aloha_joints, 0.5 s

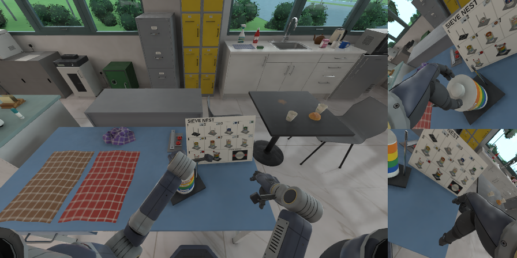R joints 59 -18 -27 126 13 -79 -34, 352 -267 992, 0 1 -100, 100 0 0, 96, tips 15 -12 123, 21 102 125, 4 107 125, -12 107 122, -28 105 102. L joints -9 15 -29 103 -22 -92 47, 456 53 1011, 1 0 -100, -97 -26 -1, 62, tips 15 -9 125, 24 -86 125, 7 -86 126, -10 -40 66, -21 -39 59. Torso joints 741. Base. Head 0 45. Camera 114 0 1605, 71 0 -71, 0 -100 0
[-0.161, 0.269, -0.498, 1.797, -0.383, -1.614, 0.829, 0.65, 0.015, -0.009, 0.125, 0.024, -0.086, 0.125, 0.007, -0.086, 0.126, -0.010, -0.040, 0.066, -0.021, -0.039, 0.059, 1.026, -0.322, -0.471, 2.196, 0.223, -1.372, -0.602, 1.00, 0.015, -0.012, 0.123, 0.021, 0.102, 0.125, 0.004, 0.107, 0.125, -0.012, 0.107, 0.122, -0.028, 0.105, 0.102, 0.741, 0.000, 0.000, 0.000, 0.001, 0.785]

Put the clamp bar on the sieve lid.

[-0.036, 0.290, -0.483, 1.939, -0.319, -1.709, 0.668, 0.64, 0.015, -0.008, 0.124, 0.024, -0.086, 0.125, 0.007, -0.085, 0.126, -0.010, -0.040, 0.066, -0.021, -0.039, 0.059, 1.026, -0.323, -0.470, 2.198, 0.223, -1.373, -0.602, 1.00, 0.015, -0.012, 0.123, 0.021, 0.106, 0.123, 0.004, 0.107, 0.125, -0.012, 0.107, 0.122, -0.028, 0.105, 0.101, 0.741, 0.000, 0.000, 0.000, 0.003, 0.785]
